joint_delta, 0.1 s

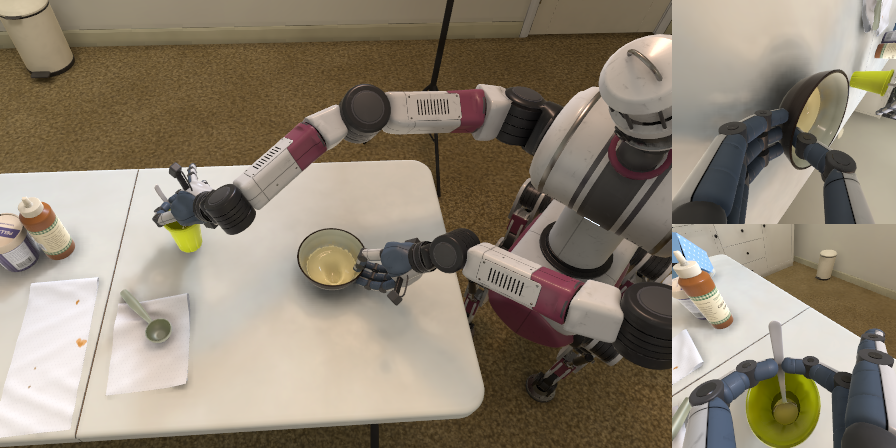R joints 139 43 48 45 59 73 5, 790 -711 127, 9 -86 -51, -99 -12 2, 3, tips 0 -15 128, 23 91 138, 0 5 131, -23 90 138. L joints 133 -10 75 83 75 35 37, 606 -311 56, 24 -66 -71, 24 -67 70, 2, tips 0 12 145, 23 -4 145, 0 -8 146, -23 -6 146. Torso joints 29. Camera 1088 12 967, -47 -39 -79, -66 75 2

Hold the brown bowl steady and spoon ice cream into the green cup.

R503502478549460518562497t500504497i500505496m500494497r500499501 L499502500503494497505498t500487494i500506497m500511495r500506498
